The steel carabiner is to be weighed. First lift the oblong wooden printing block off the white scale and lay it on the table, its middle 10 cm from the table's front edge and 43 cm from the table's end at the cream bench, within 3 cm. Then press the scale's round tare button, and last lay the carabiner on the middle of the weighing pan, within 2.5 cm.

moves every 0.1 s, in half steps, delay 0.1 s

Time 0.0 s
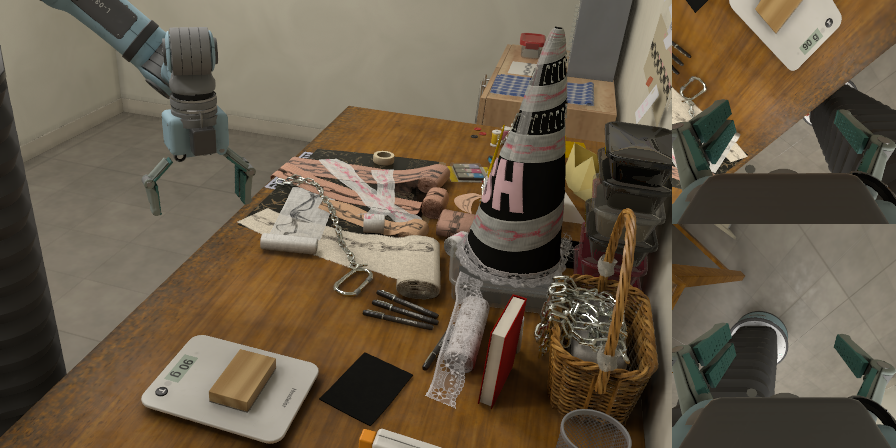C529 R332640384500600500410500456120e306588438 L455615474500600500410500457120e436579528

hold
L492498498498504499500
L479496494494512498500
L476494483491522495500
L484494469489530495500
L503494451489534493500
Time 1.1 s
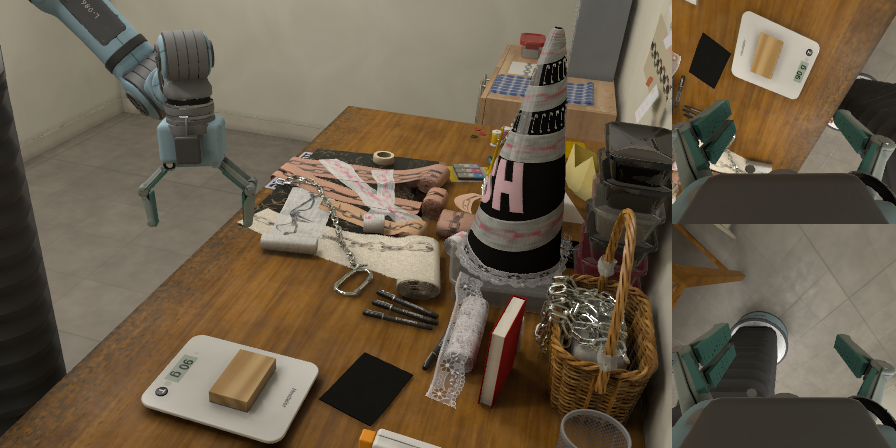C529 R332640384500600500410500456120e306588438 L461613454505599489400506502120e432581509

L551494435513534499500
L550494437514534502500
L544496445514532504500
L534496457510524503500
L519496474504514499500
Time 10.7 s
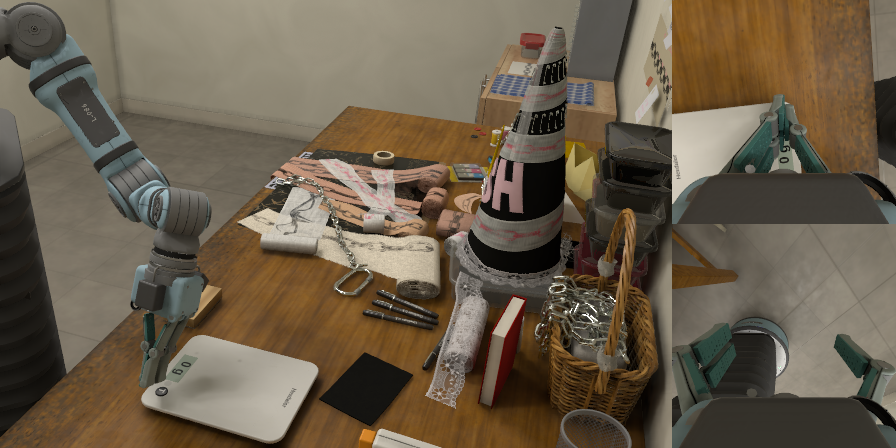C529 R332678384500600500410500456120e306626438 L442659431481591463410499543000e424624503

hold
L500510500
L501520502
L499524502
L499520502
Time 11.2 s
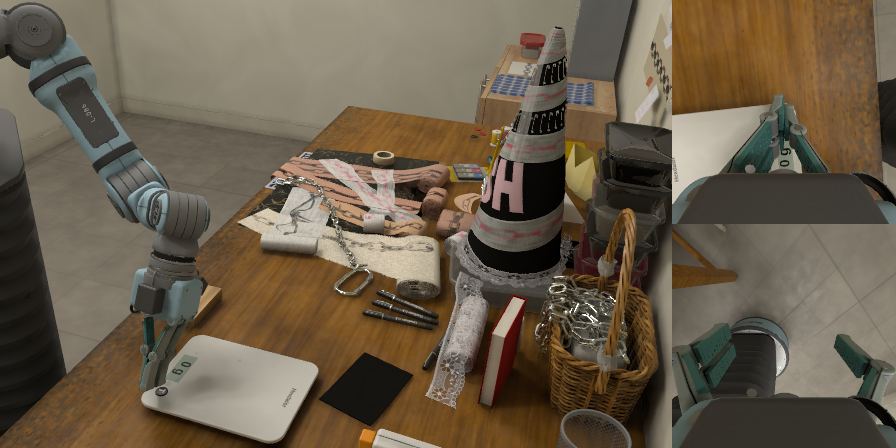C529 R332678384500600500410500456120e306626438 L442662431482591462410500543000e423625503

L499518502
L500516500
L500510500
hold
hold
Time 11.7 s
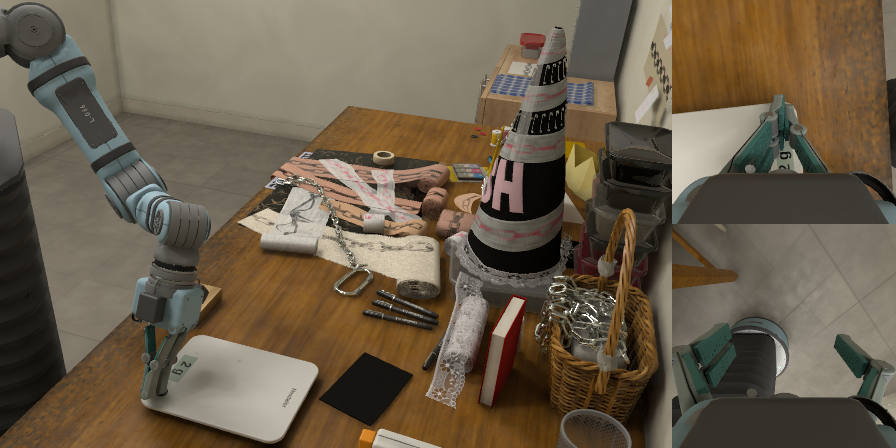C529 R332678384500600500410500456120e306626438 L442665432482591461410501543000e422625504

L500492500
L503474503
L520458524502502499500
L540454550507502496500
L559468574510504492500
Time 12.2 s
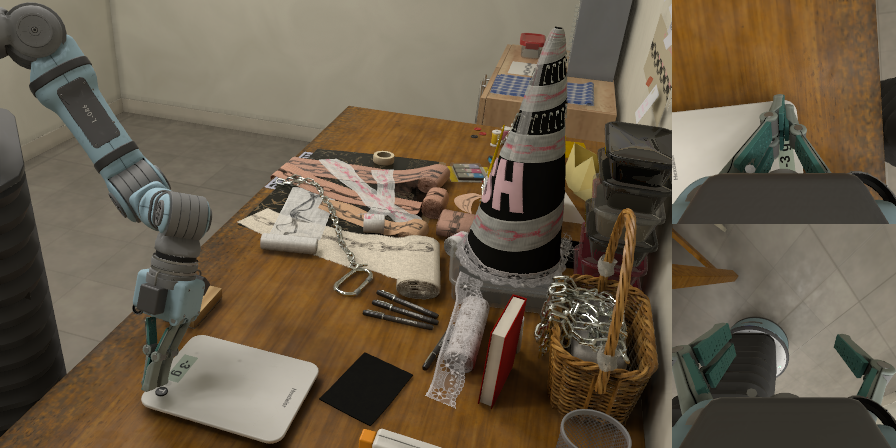C529 R332678384500600500410500456120e306626438 L444660433483591462410501543000e425624505

L572484588513504491516
L576492593515506492500
L578494596515506490500
L574494593513504489500
L574496593515504490500
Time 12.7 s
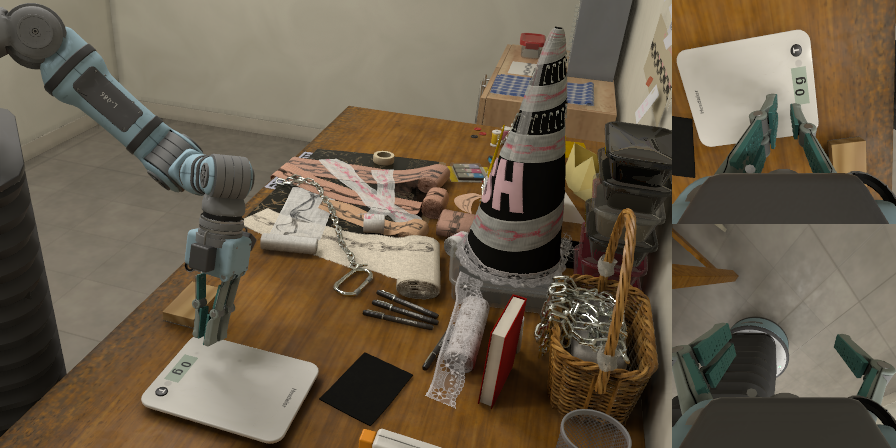C529 R332678384500600500410500456120e306626438 L461655454488595473412503547016e437616520

L576496595515504490500
L578496596515504490500
L576498595515504490500
L574500593513504489500
L574502595514504487500
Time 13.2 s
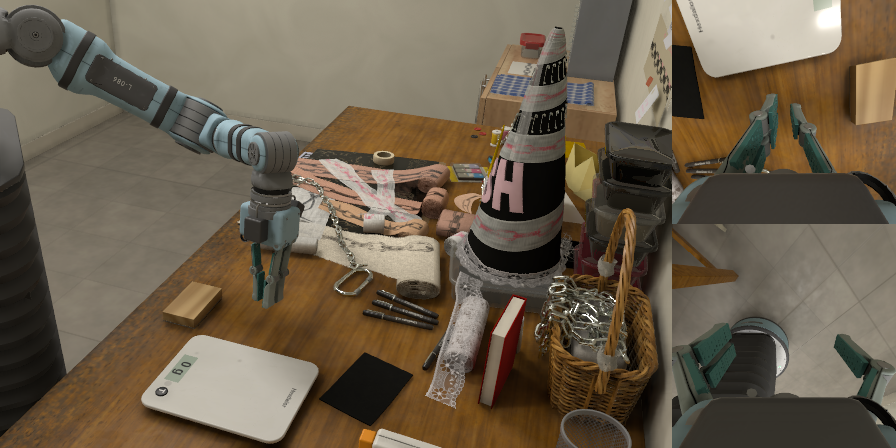C529 R332678384500600500410500456120e306626438 L482654481496599485414504551016e446602536

L574504593516506488500
L576508593516506488500
L574510593516504488500
L573512592516504488500
L568514585513504489500
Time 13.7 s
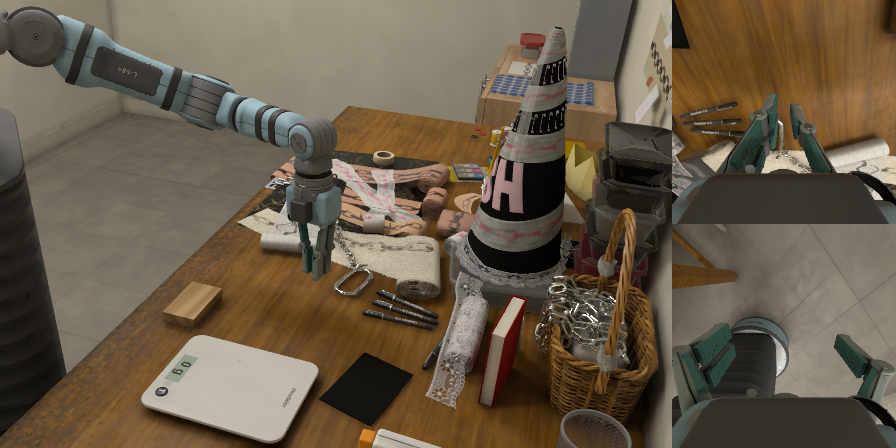C529 R332678384500600500410500456120e306626438 L499656502504600495416506555016e448597539

L555514566511502490500
L536510543508502492500
L518504519
hold
hold
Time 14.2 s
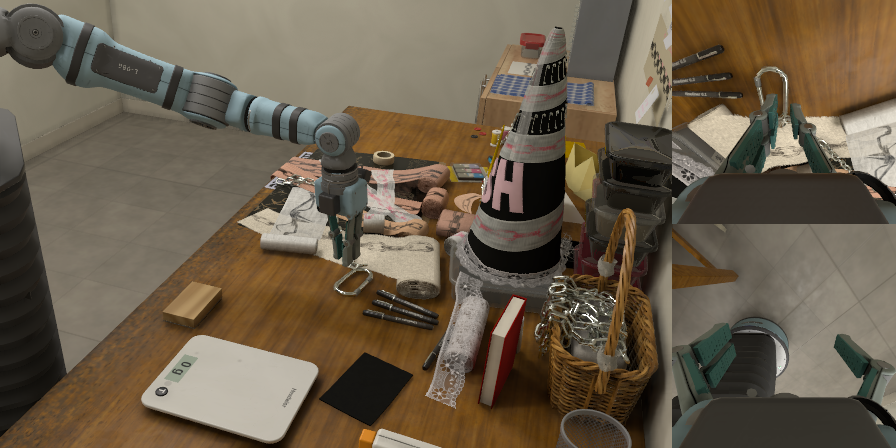C529 R332678384500600500410500456120e306626438 L511658517510600502418507557016e449595536

L500502500502500499500
L500502500
hold
hold
L498512499498500501500
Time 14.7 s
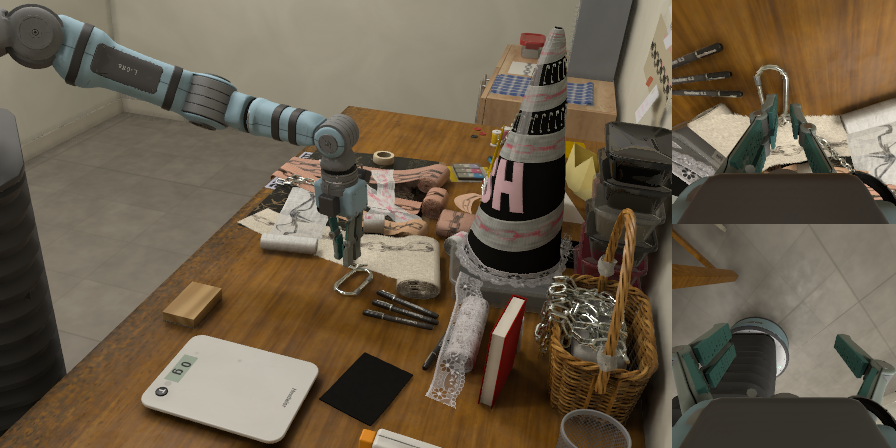C529 R332678384500600500410500456120e306626438 L511659517511599503418507557016e449595535

L497526497
L499542498495500503500
L498548499
L499540498
L498526499500500500500
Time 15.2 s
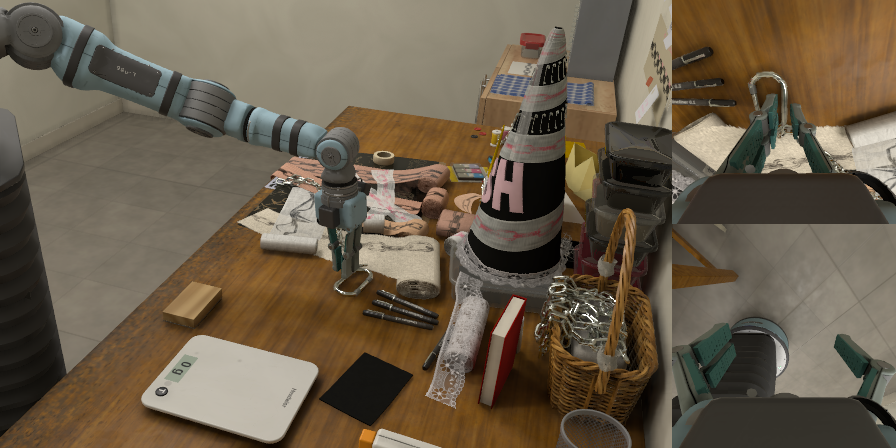C529 R332678384500600500410500456120e306626438 L511666516508600500418507557016e449598531

L489512501499498504500
L477506502499498510500
L472504503501500513500
L475506501499500510500
L483506502500500508500
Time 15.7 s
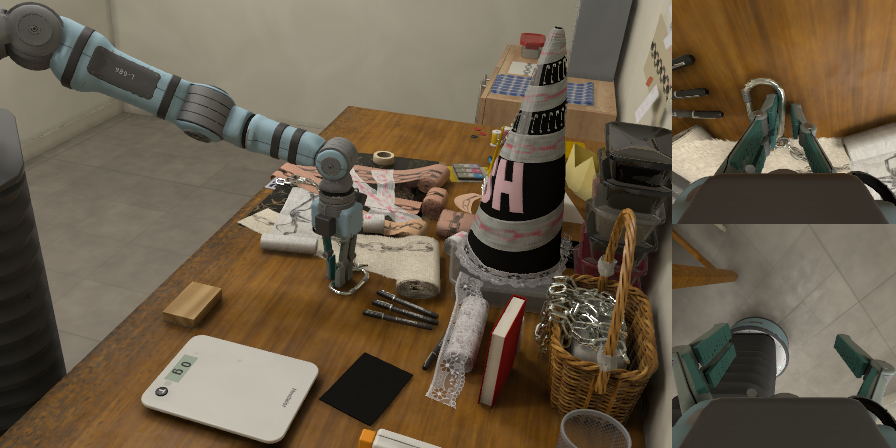C529 R332678384500600500410500456120e306626438 L508670516503600500418503556016e449599529

hold
hold
L496504499500500500500
L496504499500500500484
hold
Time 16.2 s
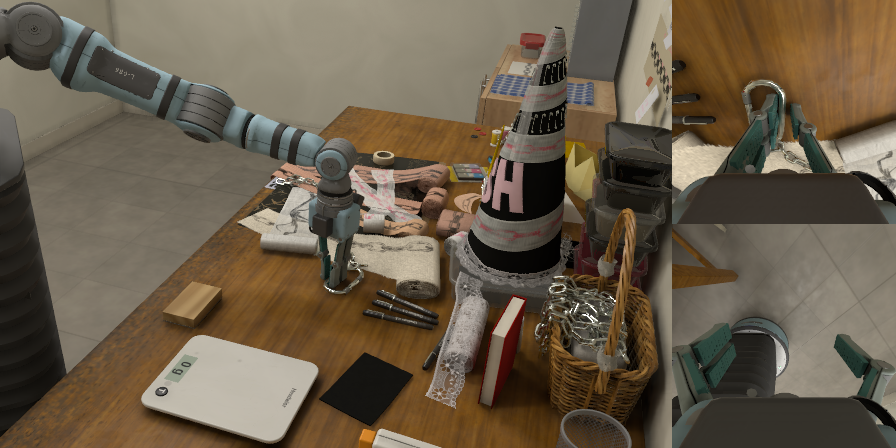C529 R332678384500600500410500456120e306626438 L506670517500600500417500556016e448599530

hold
L500502500
hold
hold
L501494498
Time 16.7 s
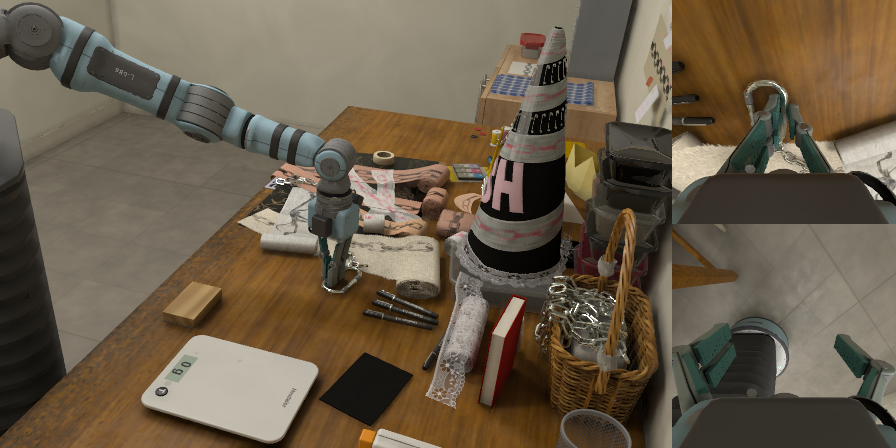C529 R332678384500600500410500456120e306626438 L505670517500600500417500556009e448599529

L499480496
L500468492
L498462485
L498468485
hold
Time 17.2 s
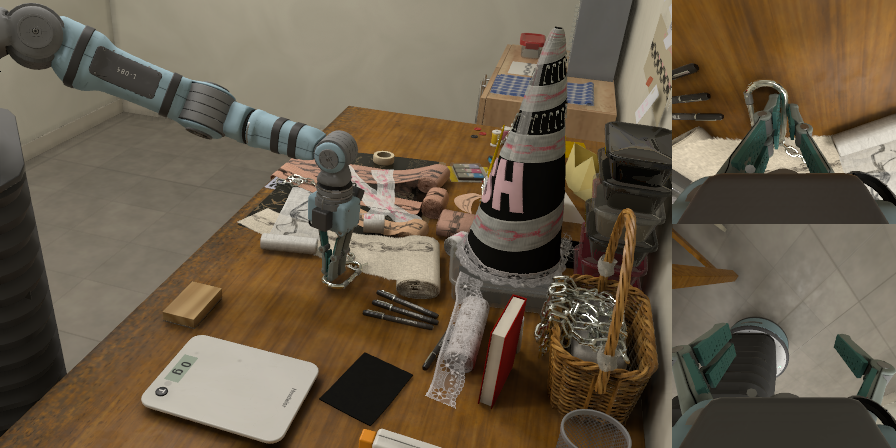C529 R332678384500600500410500456120e306626438 L505665514500600500417500556009e449598533

hold
L500500500
hold
L496496493
L491492481
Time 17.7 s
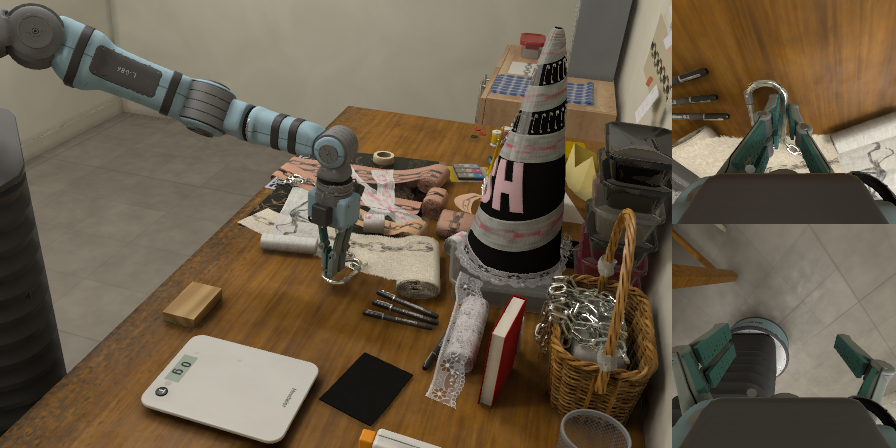C529 R332678384500600500410500456120e306626438 L505663514500600500417500556009e449597533

L480486459
L466480433
L455476413
L451478404
L450480402
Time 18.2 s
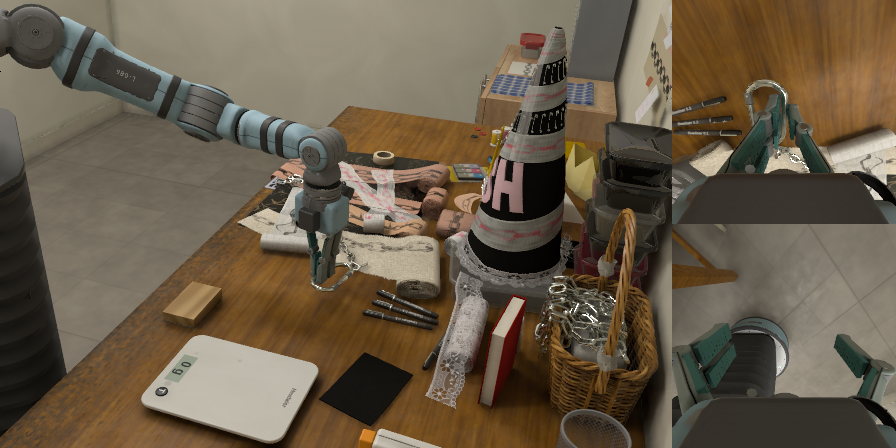C529 R332678384500600500410500456120e306626438 L498659499501600501417500556009e447602530

L449484397
L451486398
L450490400
L448494399
L450498400
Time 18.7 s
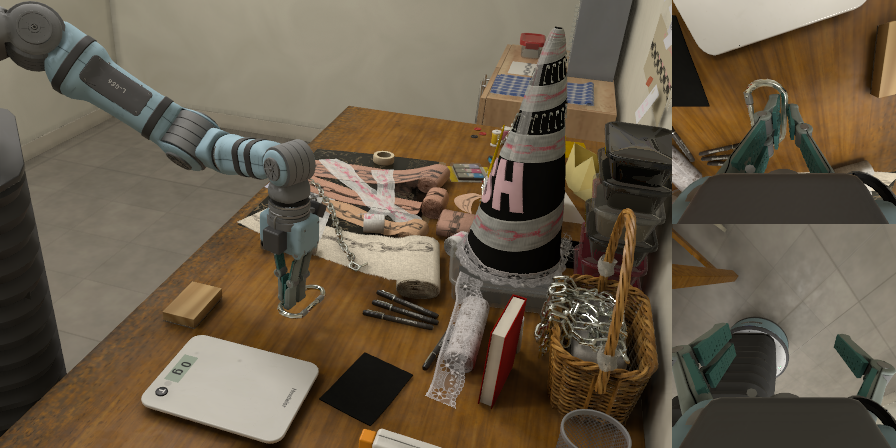C529 R332678384500600500410500456120e306626438 L485656473500600501417500556009e442609512

L450504400
L450512402
L451520404
L456528411
L462530426
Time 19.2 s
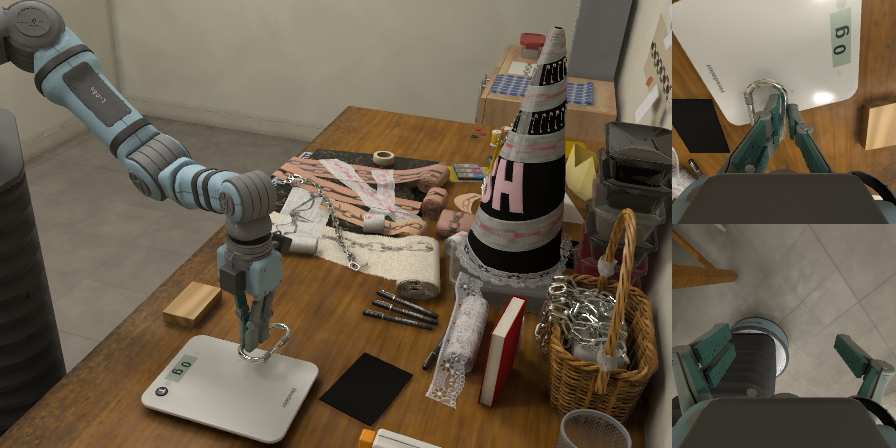C529 R332678384500600500410500456120e306626438 L474658451499600501417499556009e434610494

L475526448
L486522474
L496520491
L500516500
hold
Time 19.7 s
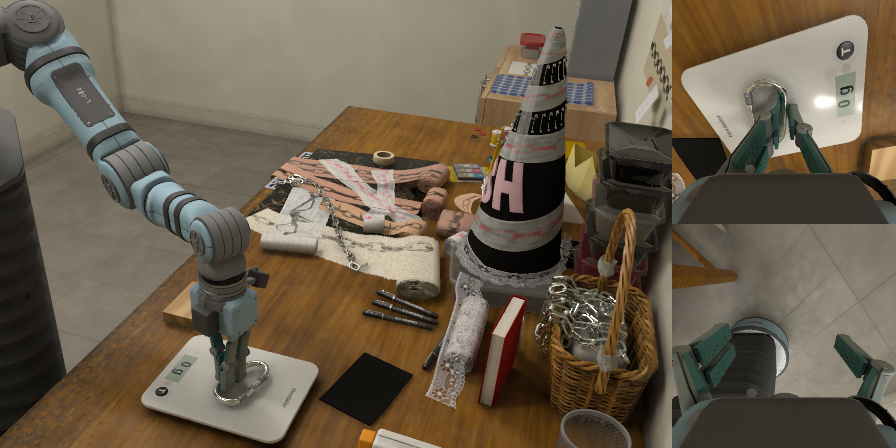C529 R332678384500600500410500456120e306626438 L468665438500600500417499556009e429608484

hold
hold
L500500500500500500513
hold
hold
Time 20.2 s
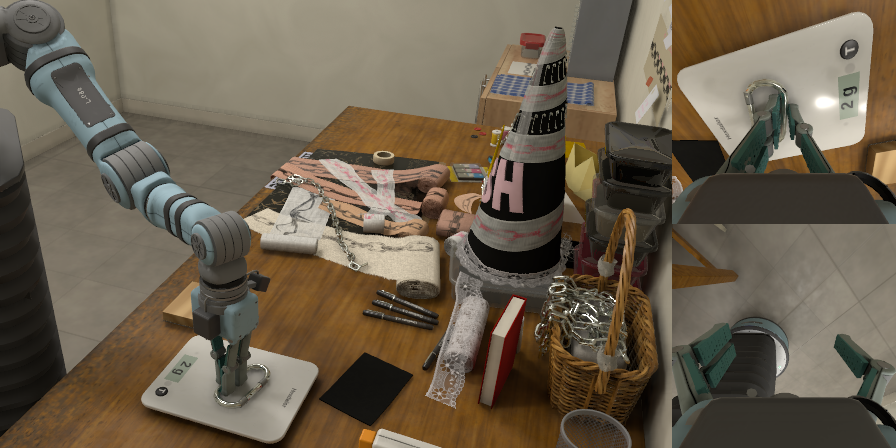C529 R332678384500600500410500456120e306626438 L468666439500600500417500556013e429608484

hold
L500498500
L500486500
L500470500
L502450499
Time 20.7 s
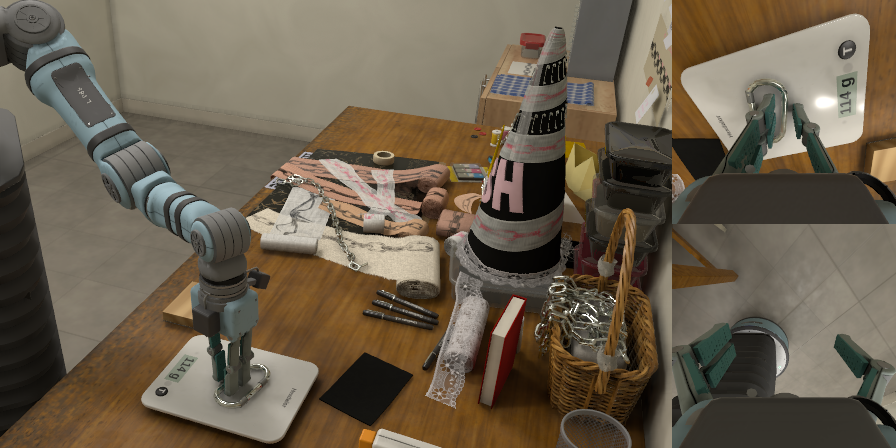C529 R332678384500600500410500456120e306626438 L468663438500600500417500556022e429608484

L506436493500500500540
L517420484500500500540
L525412476502500501540
L523424475502500501540
L515450483500500500540
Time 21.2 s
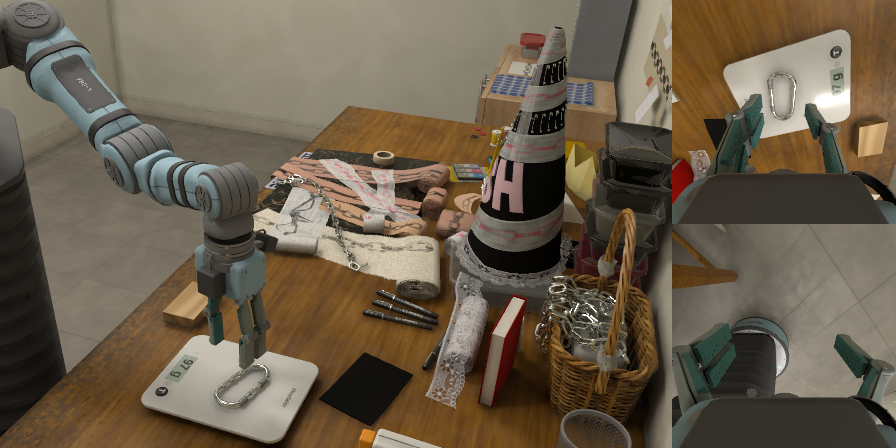C529 R332678384500600500410500456120e306626438 L472644434500600500417500556075e433596478

L508474492500500500540
L502492499500500500527
L500500500
hold
hold
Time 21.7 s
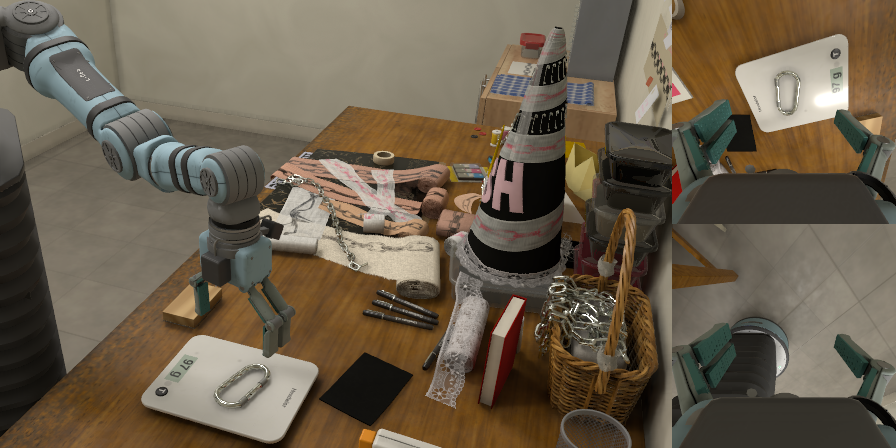C529 R332678384500600500410500456120e306626438 L473641433499600500417500556120e433593477

hold
hold
hold
hold
hold
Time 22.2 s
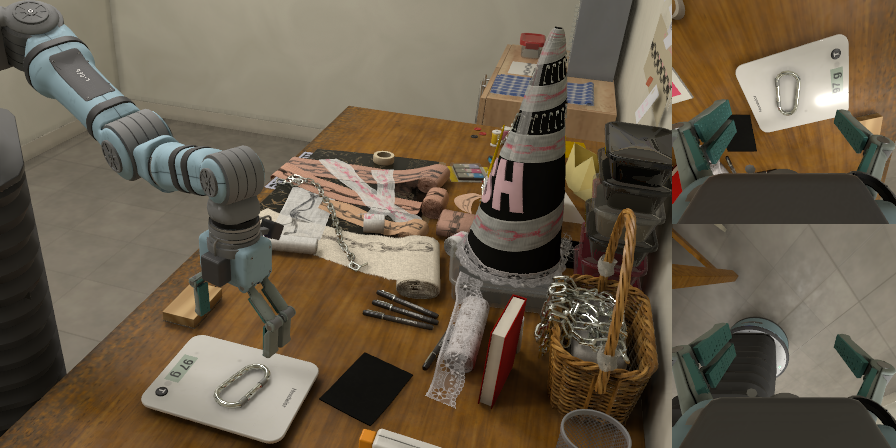C529 R332678384500600500410500456120e306626438 L473641433500600500417500556120e433593477

hold
hold
hold
hold
hold
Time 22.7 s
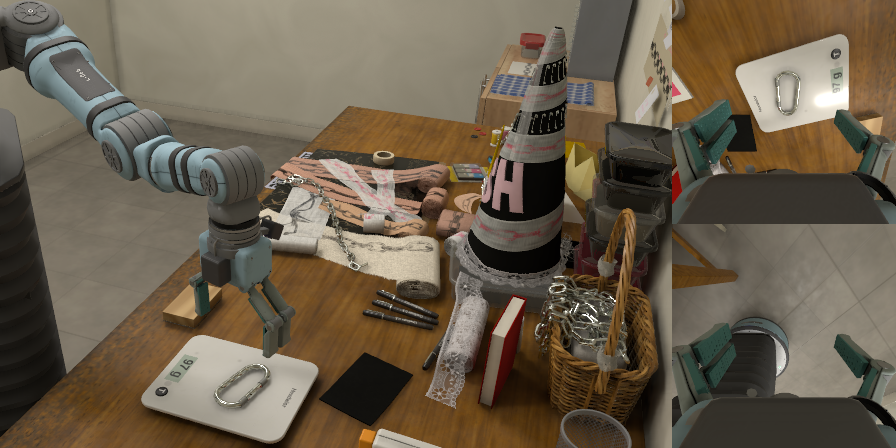C529 R332678384500600500410500456120e306626438 L473641433500600500417500556120e433593477

done
